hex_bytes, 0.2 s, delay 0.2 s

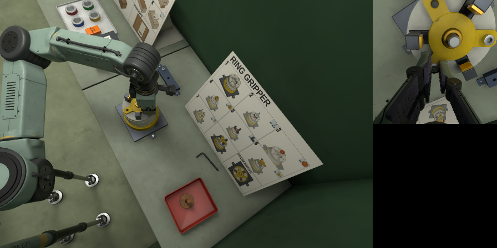R -59 634 293, 0 100 0, -3 0 100, 10. Base. Camera 760, 10 93 35, 99 -11 0

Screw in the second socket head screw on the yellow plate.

800800800800800800CB0800800800
